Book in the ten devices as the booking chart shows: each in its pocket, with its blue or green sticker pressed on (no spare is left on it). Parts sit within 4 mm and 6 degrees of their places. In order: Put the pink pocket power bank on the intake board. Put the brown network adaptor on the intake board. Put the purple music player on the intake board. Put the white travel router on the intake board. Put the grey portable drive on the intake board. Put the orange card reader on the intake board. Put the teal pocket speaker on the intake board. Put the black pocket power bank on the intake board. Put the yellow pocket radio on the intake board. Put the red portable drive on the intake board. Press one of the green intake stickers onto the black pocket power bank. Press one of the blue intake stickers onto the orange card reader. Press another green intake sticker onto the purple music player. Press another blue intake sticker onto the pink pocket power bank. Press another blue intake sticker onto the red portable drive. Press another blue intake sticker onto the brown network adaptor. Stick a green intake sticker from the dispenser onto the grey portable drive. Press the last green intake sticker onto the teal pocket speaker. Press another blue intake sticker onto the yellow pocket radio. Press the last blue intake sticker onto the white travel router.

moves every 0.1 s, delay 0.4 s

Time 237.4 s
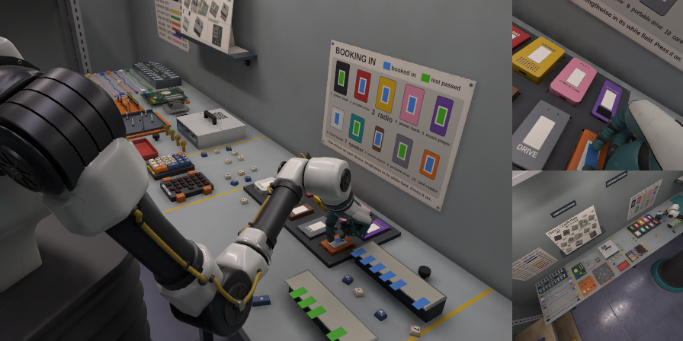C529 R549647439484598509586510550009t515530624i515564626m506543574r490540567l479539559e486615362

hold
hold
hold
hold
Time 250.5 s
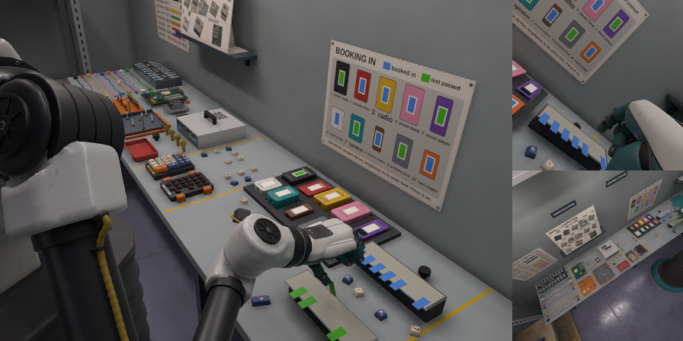C529 R544628396546587520574451547048t515504625i516591626m506543574r490541566l479539560e477607298

R534502547507502497500t500509500i500488500
R535502546507502497500t500509500i500490500
R535502546508502497500t501508500i500496500
R534502545508502498500t501504500i500497500
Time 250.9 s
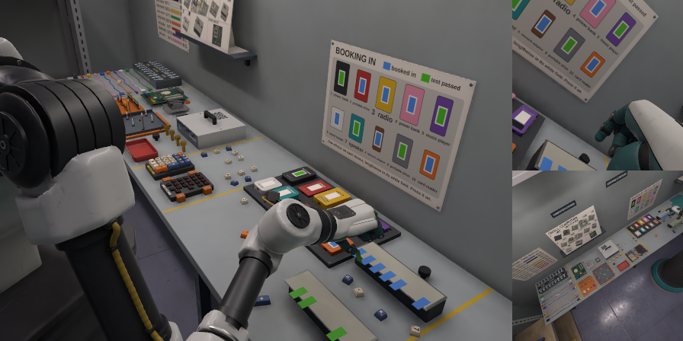C529 R558629416549583526573445539027t515517625i515576625m506543574r490541566l479539560e478618322

R529501539507501498500i500498500
R523500530505501498500t500503499i500495499m500500498r500500498l500500498
R513500517i500498499m500500499r500500499l500500499
Rt500504499i500497499m500500498r500500498l500500498
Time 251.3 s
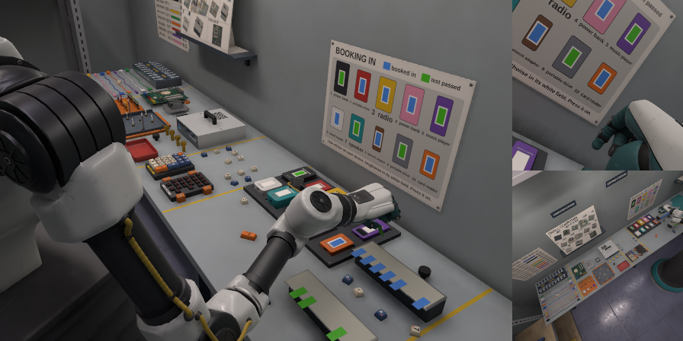C529 R572630435552579533572439532012t515528625i515566625m506543574r490541566l479539560e482619344

Rt500499501i500502501m500500501r500500501l500500501
hold
Rm500500502
hold
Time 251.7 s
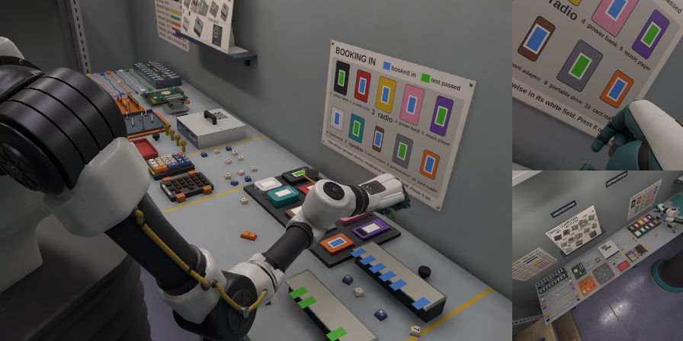C529 R580631446554576536572436527007t515530624i515562624m506543573r490541565l478539559e487615358

hold
R499497499
R499497498
hold
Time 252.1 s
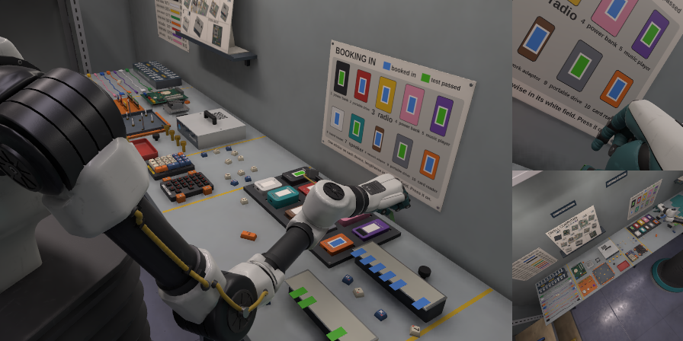C529 R580631446554576537572436527010t515529625i515564626m506543574r490541566l478539560e488615358

hold
hold
B500499501
B499494507
B497484518
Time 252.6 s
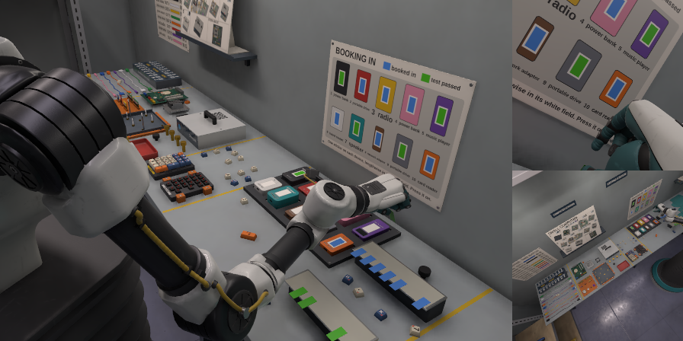C529 R580631445554576537572436527010t515529625i515564626m506543574r490541566l478539560e488615358

B495474529
B493466536
B493464538
B494467536
B495474529
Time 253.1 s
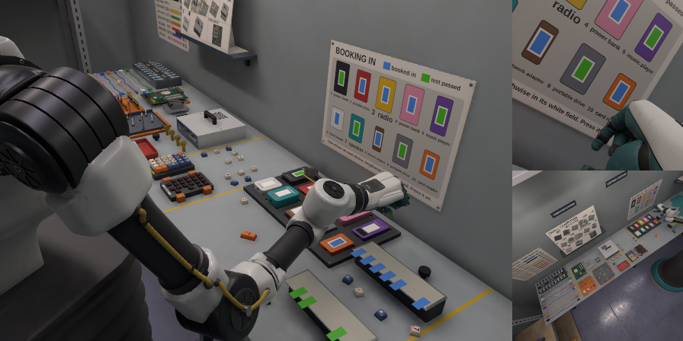C529 R579630448553576538571436529010t515529625i515564626m506543574r490541566l478539560e490615358

B497484518
hold
hold
hold
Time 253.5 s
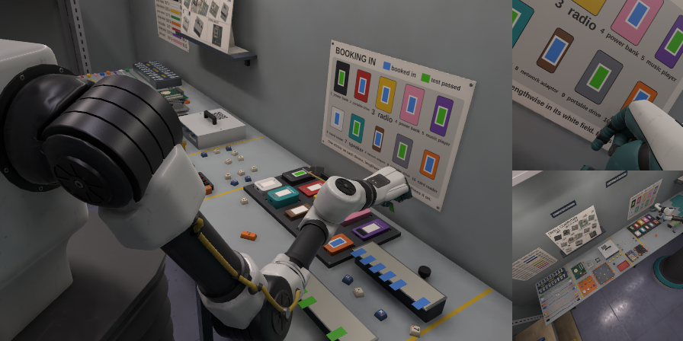C529 R582631456548576544568436536010t515529625i515564626m506543574r490541566l478539560e502615357

hold
hold
hold
hold
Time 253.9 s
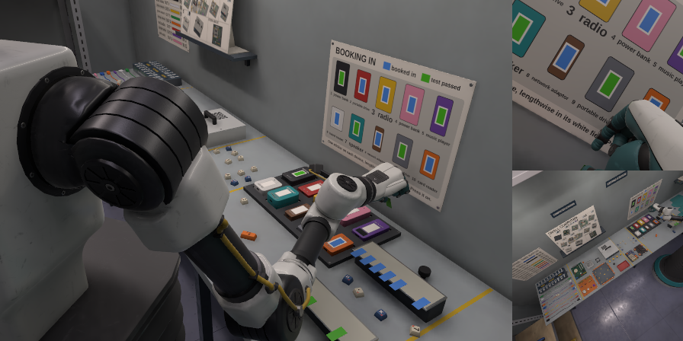C529 R581630459547576545566436539010t515529625i515564626m506543574r490541566l478539560e505616358

hold
hold
hold
hold
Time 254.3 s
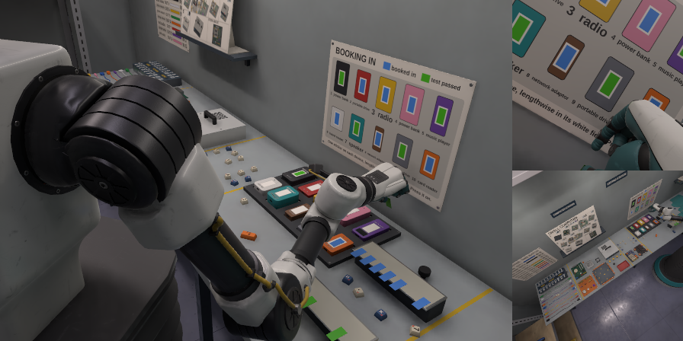C529 R581631459547576545566436539010t515529625i515564626m506543574r490541566l478539560e505615358

hold
R499508498
R498517498
R498522497
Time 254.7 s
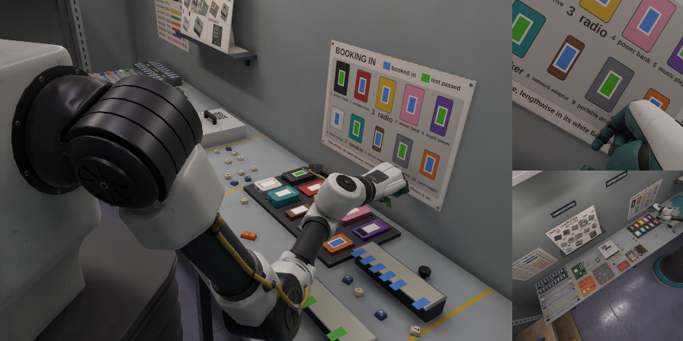C529 R581631459547576545566436539010t515529625i515564626m506543574r490541566l478539560e505615358

R498519498
R496514497
R494507496
R490503494
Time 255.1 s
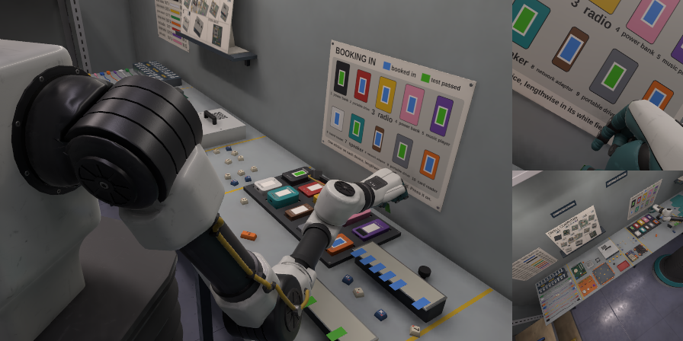C529 R581635459547576545566436539010t515529625i515564626m506543574r490541566l478539560e505616357

R487501492
R487501492499500502500
R488502493498500505500
R492501495495500510500
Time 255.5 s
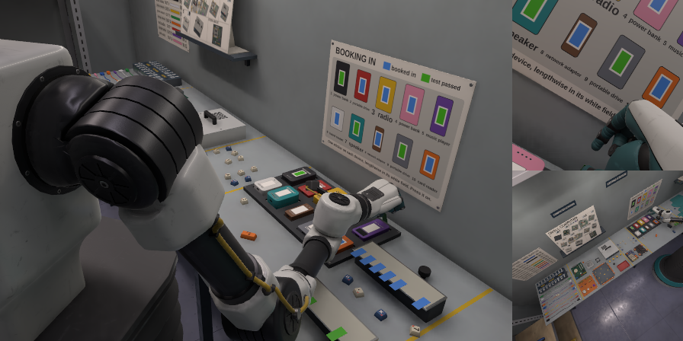C529 R580641458547576545566436539010t515529625i515564626m506543574r490541566l478539560e505616356

R494502496492500514500
R496502498490500517500
R496504499489500518500
R498503500489500519500
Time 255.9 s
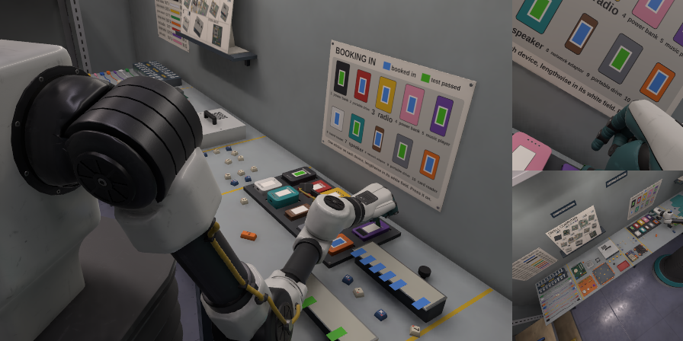C529 R575642455544579544569440540010t515529625i515564626m506543574r490541566l478539560e502618353

R499503500489500519500
R499503500489500519500
R499503500489500519500
R500503500489500519500
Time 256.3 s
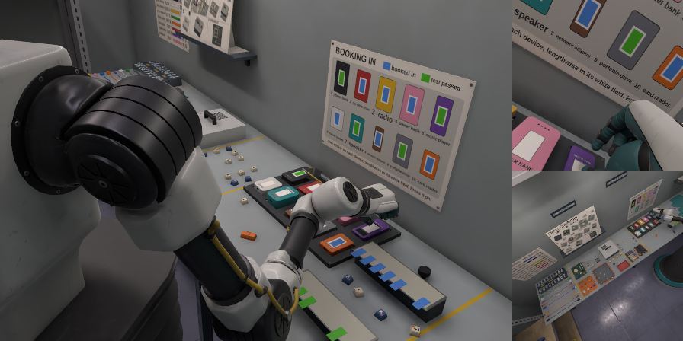C529 R573645453524592532580463546010t515529625i515564626m506543574r490541566l478539560e501617357

R500502501489500518500
R500501500492500513500
hold
hold
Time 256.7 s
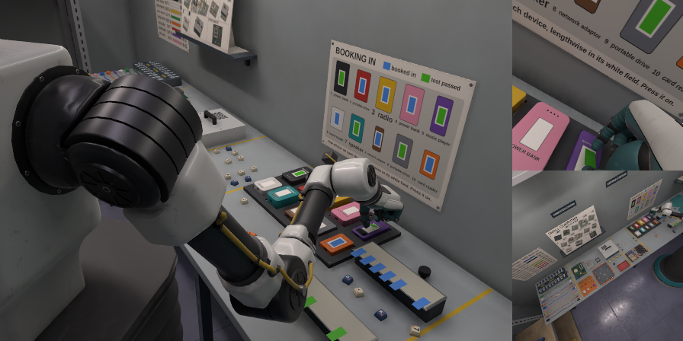C529 R573647453499598517586492550010t515529625i515564626m506543574r490541566l478539560e507612364

hold
hold
hold
R499498500
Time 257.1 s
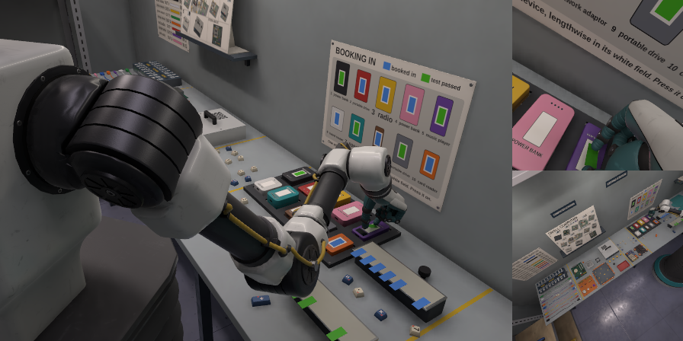C529 R572648453484598508586510550010t515529625i515564626m506543574r490541566l478539560e512607371

hold
hold
hold
hold
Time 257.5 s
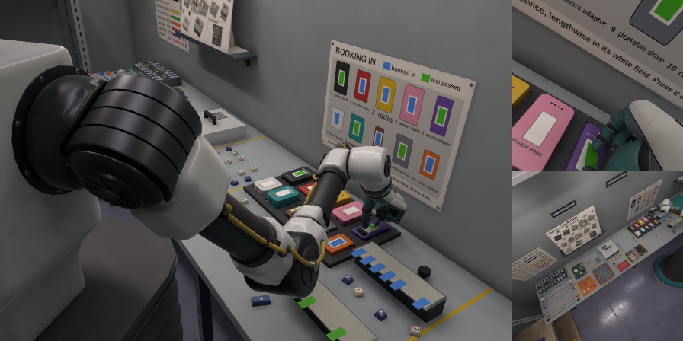C529 R572648453484598508586510550010t515529625i515564626m506543574r490541566l478539560e512607371

hold
R500498501500502500500
R500497502501504500500
R500497502
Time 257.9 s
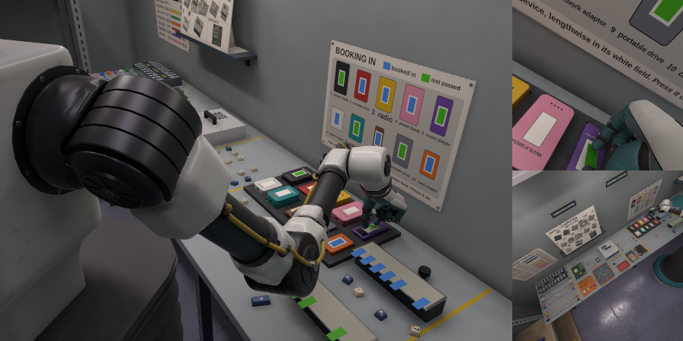C529 R572648453484598508586510550010t515529625i515564626m506543574r490541566l478539560e512607371

hold
hold
hold
hold
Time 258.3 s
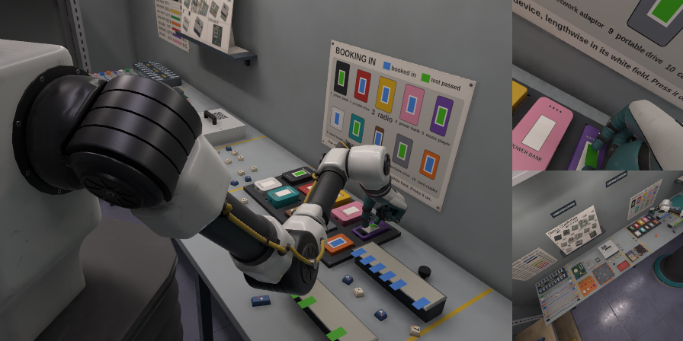C529 R573648454484598510588509547010t515529625i515564626m506543574r490541566l478539560e512607372

hold
hold
R499498499
hold
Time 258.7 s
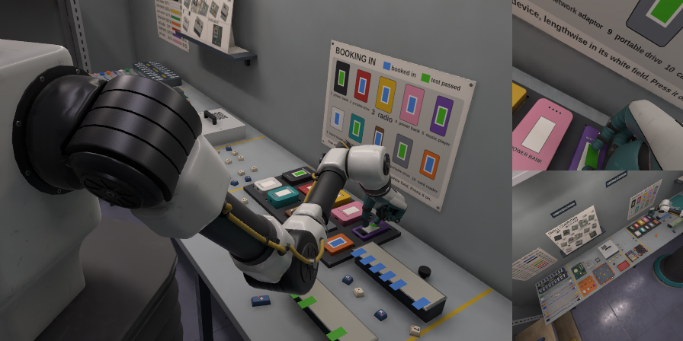C529 R573648454484598510588509547010t515529625i515564626m506543574r490541566l478539560e512607372

hold
hold
hold
R498501499
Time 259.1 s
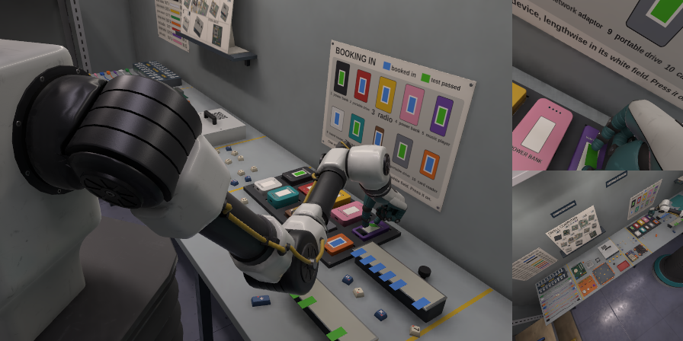C529 R573648454484598510588509547010t515529625i515564626m506543574r490541566l478539560e512607372

R498504499499500501500
R498505499497500505500
R500503500495500509500
R500504500493500513500t500501499
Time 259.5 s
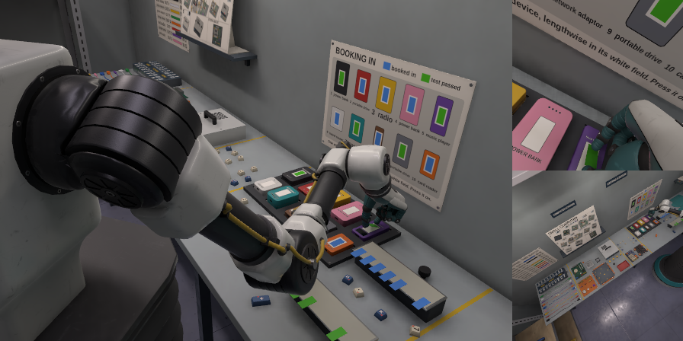C529 R573648454484598510588509547010t515529625i515564626m506543574r490541566l478539560e512607372

R500504500493500513500
R498506499495500509500i499501500
hold
R494499497
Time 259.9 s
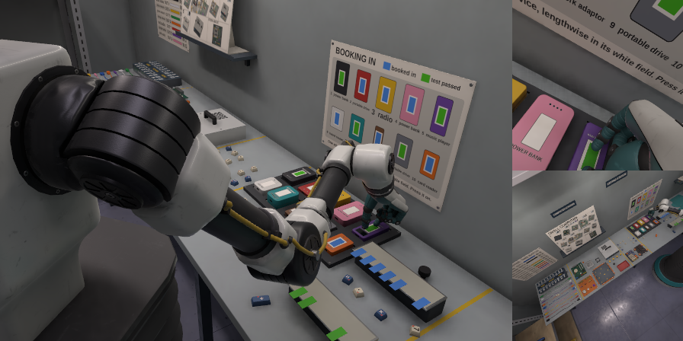C529 R573649454477597506587518546010t515529625i516563625m506543574r490541566l478539560e513604374

R493493496i499503501
R491492494i499503501
R491495494
R492503495i500499500
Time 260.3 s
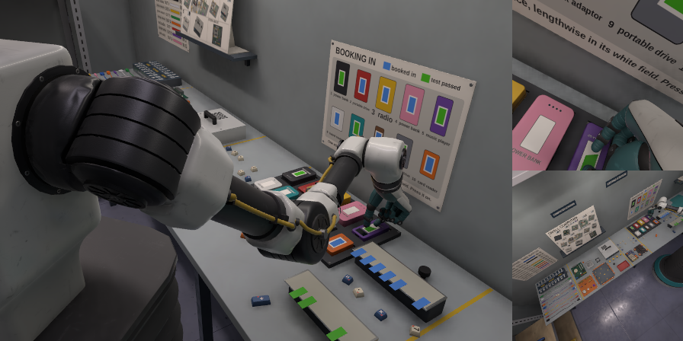C529 R573649454468595501585528545008t515530624i515562625m506543574r490541566l478539560e516598380

R496509498i500499500
R498508499
R498505499
R497498498i500503501
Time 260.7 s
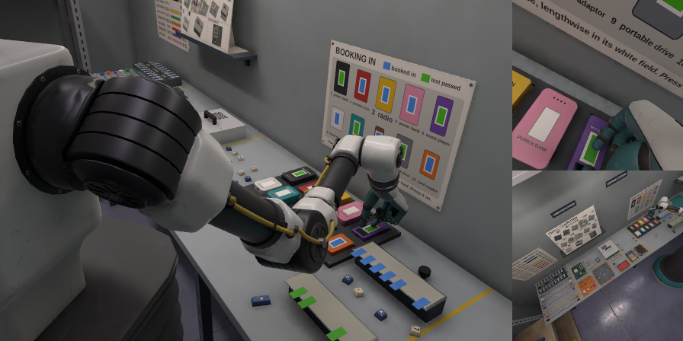C529 R570648452467595500585529545009t515530624i515565626m506544575r490541566l478539560e515601377

R496491498499500500500i500504501
R497486499500499495500
R498482501502498489500
R498482501502497486500i499500500
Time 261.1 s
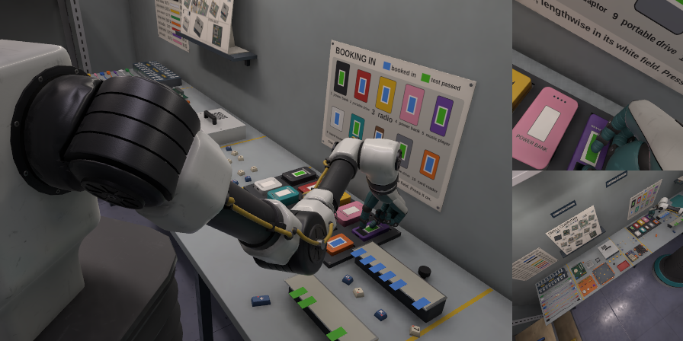C529 R571649452468595501585528545008t515530624i515561625m506543575r490541566l478539560e515601377

R498483501502497485500
R499484502502497485500
R499485501502497484500
R499485501501497485500
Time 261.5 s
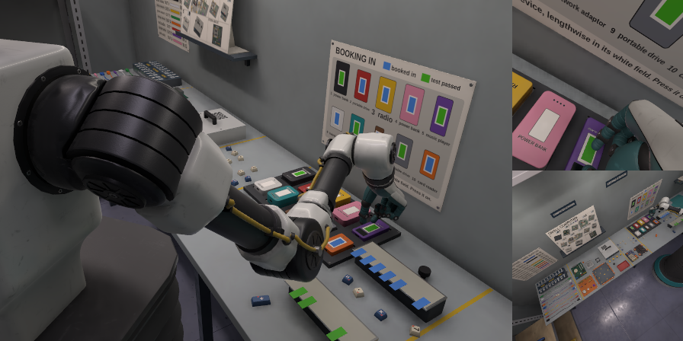C529 R570644452477597501586520547009t515530624i516565626m506544575r490541566l478539560e514603375

R499486501501497486500
R499490501
hold
R499498500501500499500
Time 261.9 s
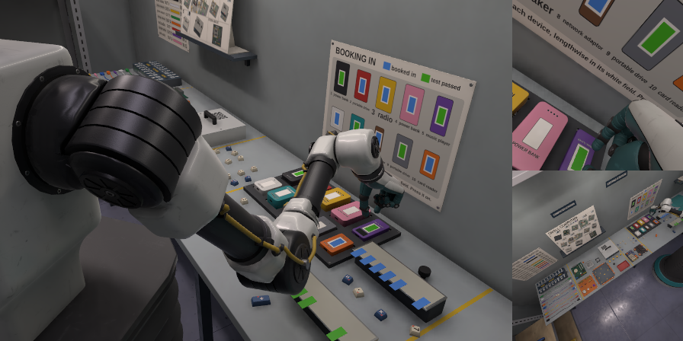C529 R571639453498600503586500551009t515530624i515565626m506544575r490541566l478539560e509607373

hold
R499498499
hold
Rt500499501i500502500
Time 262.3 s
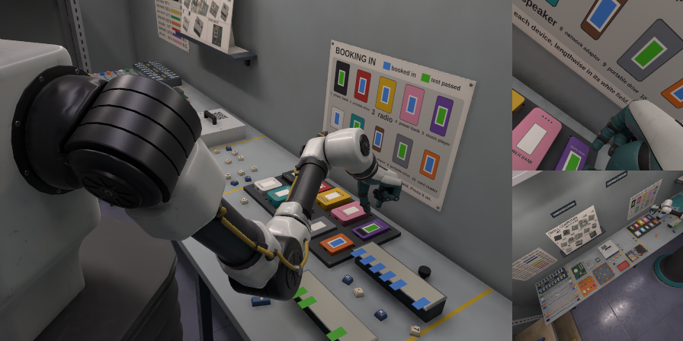C529 R571636453507600504585492552009t515530624i515565626m506544575r490541566l478539560e506609372

Rt499490502i499509501
Rt500480502i499526501
Rt500468500i499528500
Rt501468497i500525498
Rt500478497i501518497
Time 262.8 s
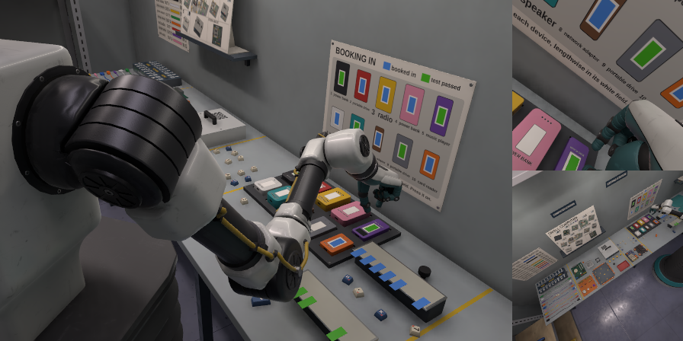C529 R572636453508600505585491552010t515529624i515565626m506544575r490541566l478539560e506610371

Rt500489498
Rt500496499
hold
R498498492500500499500t500511501i500485500
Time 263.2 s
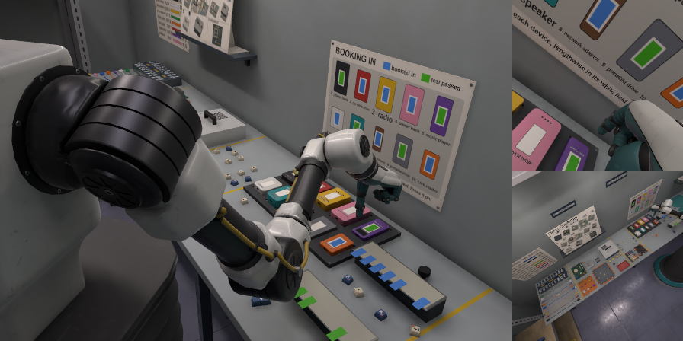C529 R572636453508600505585491552055t515499626i514594626m506544575r490541566l478539560e506610371

R497498480501500496500i500484499
R496499465502500493500t500513500i500486495
R495499454502500491500t500510495i501486483
R495498448503500490500t500512489i501488485
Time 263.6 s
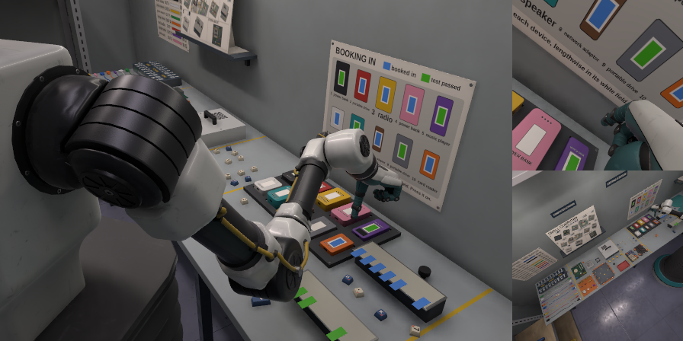C529 R572636453508600505585491552071t515488623i515605624m506544575r490541566l478539560e506610371

R495499446503499489500t500512483i501490489
R495499447503499489500t501510486i501498497
R494499447502500490500t500506495i500498499
R494499447502500490500t499500502i500496499m500500498r500500499l501500499
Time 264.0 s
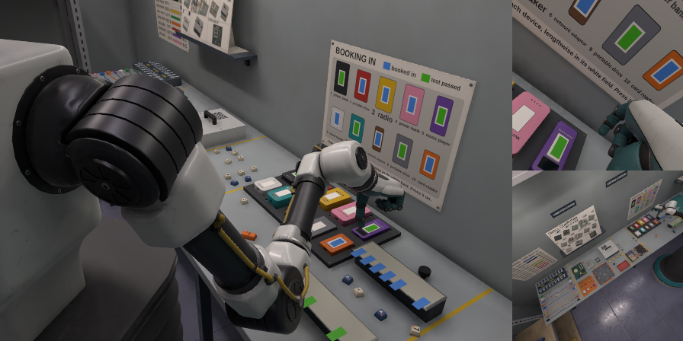C529 R571636442516599507584483552045t515504623i515584618m506544575r490541566l478539560e506615358

R495500447503500490500t500503499i500498500m500500499r500499500l501500500
R495500452503499490500i500499500r500500499l500500499
R496500461502499492500m500500498r500500498l500500498
R497500475501500495500i500501500m500500501r500500501l500500501
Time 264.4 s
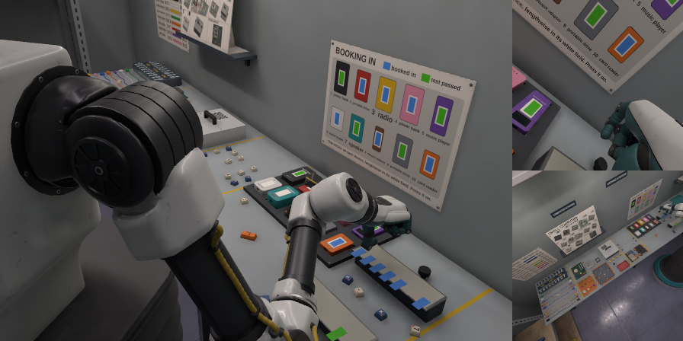C529 R570636420530595511580469551027t516517607i516575607m506544575r490541566l478539560e508617329

R498499489r500500501l500500501
R499499498500500499500
hold
hold
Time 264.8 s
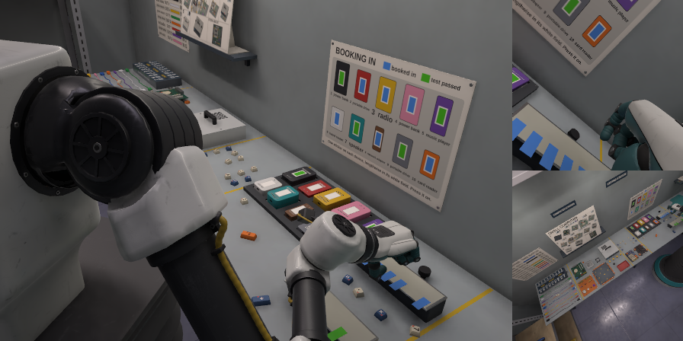C529 R569636401542590515574456551023t516520607i517573607m506544573r490540565l479539559e514606303

hold
hold
R499499502
hold
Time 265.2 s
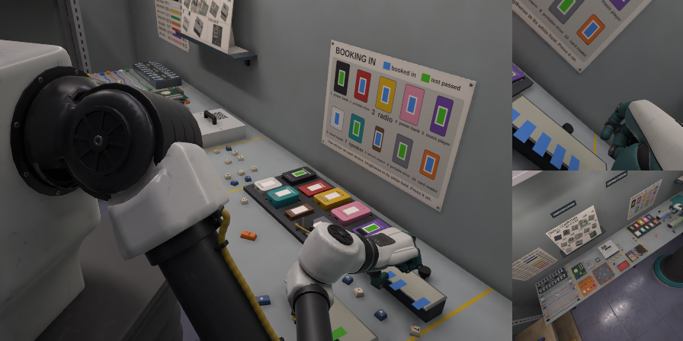C529 R569636398544588516573454550023t516520606i517573607m506544574r490540566l478539559e515602299

hold
hold
R501509502
R503519502
R503524503
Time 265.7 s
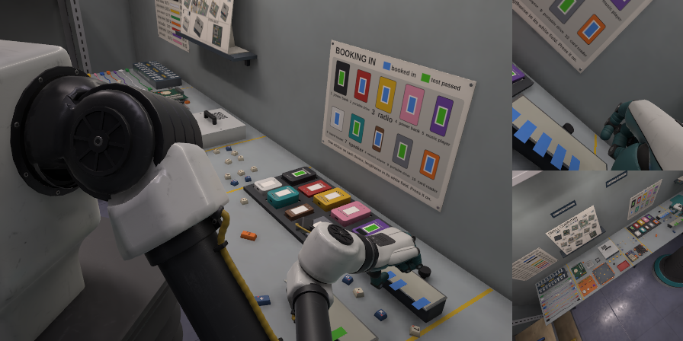C529 R569636398544588516573455550023t516520606i517573607m506544574r490540566l478539559e515603299

R503521503
R503518503
R503516503
R506510504
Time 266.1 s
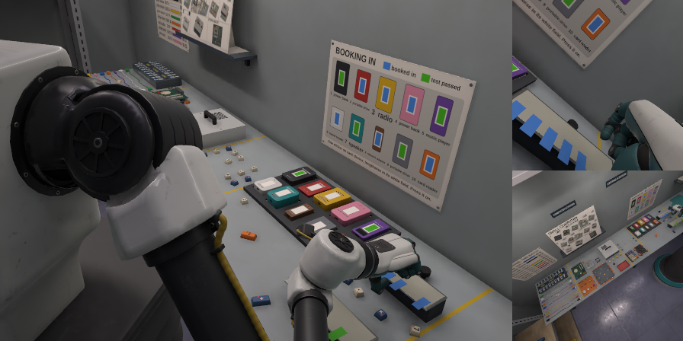C529 R570641399544589516574455550023t516520606i517573607m506544574r490540566l478539559e512605300

R508505506
R507499505
R503496503
R500492501
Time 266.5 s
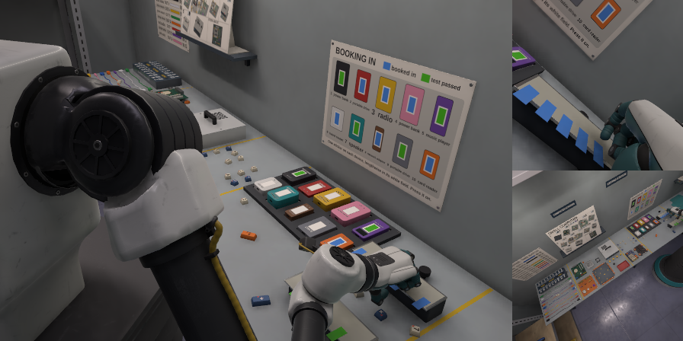C529 R572649400544589516574455550023t516520606i517573607m506544574r490540566l478539559e508609303

R499489501
R500485501
R501480502
R504471503
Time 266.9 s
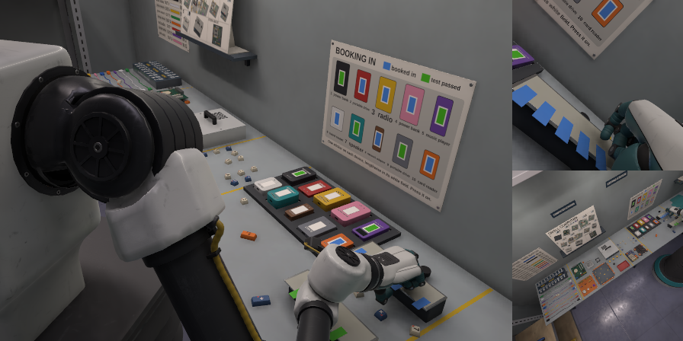C529 R574649401544589516574455550023t516520606i517573607m506544574r490540566l478539559e509609305

R507463505
R507459506
R505462505499500500500
R502475503
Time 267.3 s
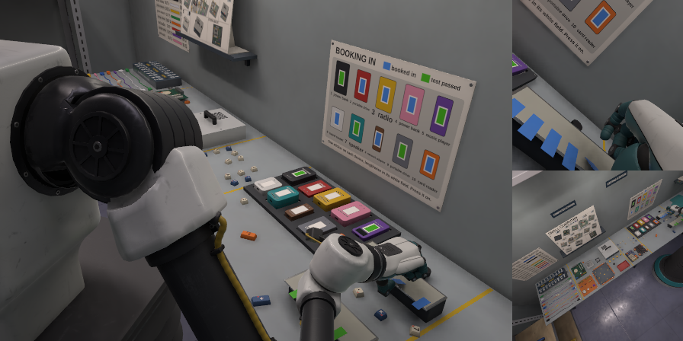C529 R575643402544588516574455550024t516520606i517573607m506544574r490540566l478539559e512607304

hold
hold
hold
hold
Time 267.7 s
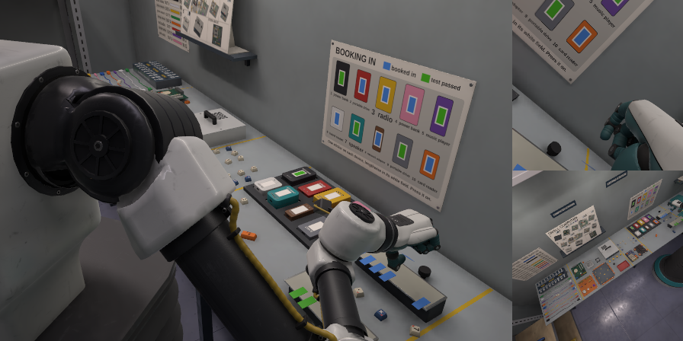C529 R577628403544589516573455551024t516520606i517573607m506544574r490540566l478539559e524598303

Rt500500501i499501502
Rt501496509i498507511
Rt501486516i498522516
Rt499475515i499528512
Rt497475508i501521505
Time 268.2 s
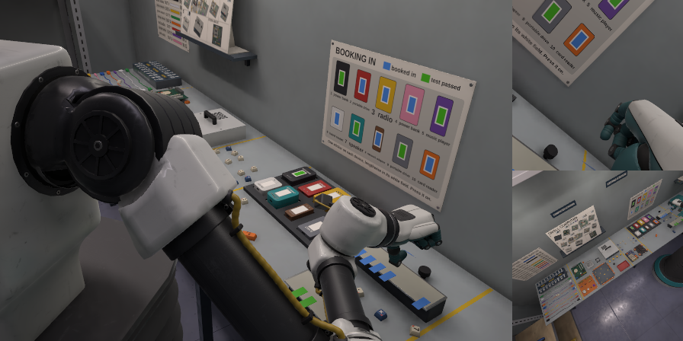C529 R577627403544589516573455551024t516520606i517574607m506544574r490540566l478539559e526596303

Rt499483502i501507502
hold
Rt500497499i500501500
hold
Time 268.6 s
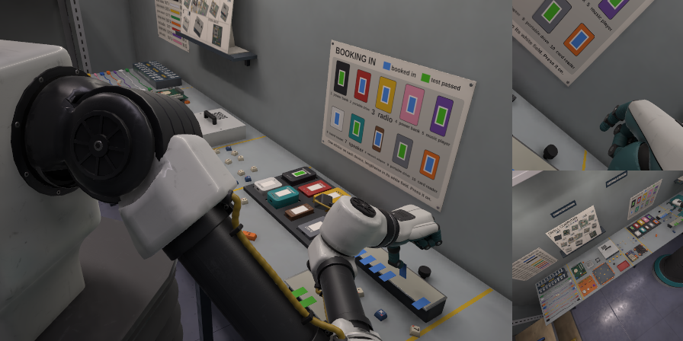C529 R577627403544589516573455551056t516501624i514600624m506544574r490540566l478539559e526596303

hold
Rt500499500
Rt500499500
hold
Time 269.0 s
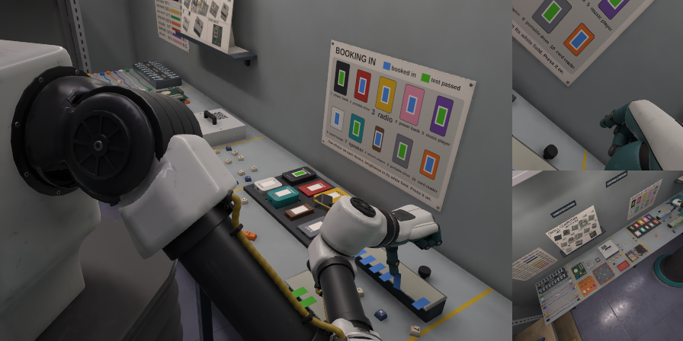C529 R577627403544589516573455551069t515489623i515603625m506544574r490540566l478539559e526596303

hold
R499499515502500500500t500509502i500491502
R498500531504499499500t500512502i500488502
R496501544506499498500t500512501i500487501
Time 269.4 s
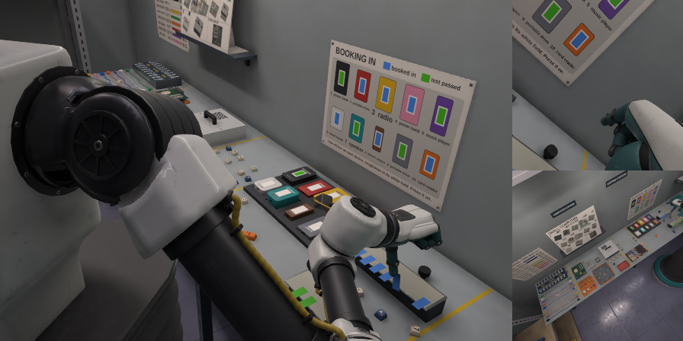C529 R577627403544589516573455551072t515488623i515605624m506544574r490540566l478539559e526596303

R495502550506499498500t500511500i500489500
R495502552506499498500t500509499i500490499
R496502552506498498500t500510500i500490500
R496501551507498498500t500511500i500489500
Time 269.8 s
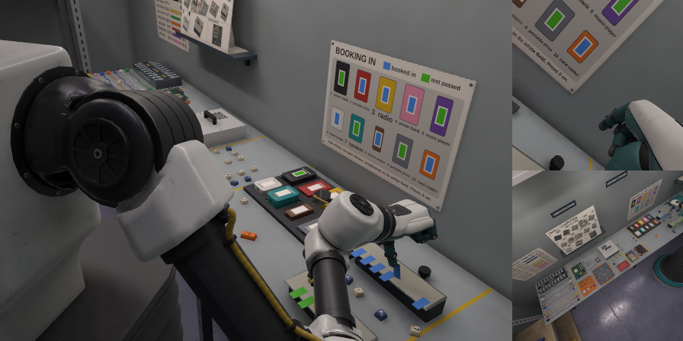C529 R577627411544588519573453549057t515497625i515595626m506544574r490540566l478539559e521604309

R496501551507498498500t500511500i500488500
R496501551507499498500t500510500i500488500
R496502551507499498500t500509500i500488500
R495502551507498499500t500509500i500495500
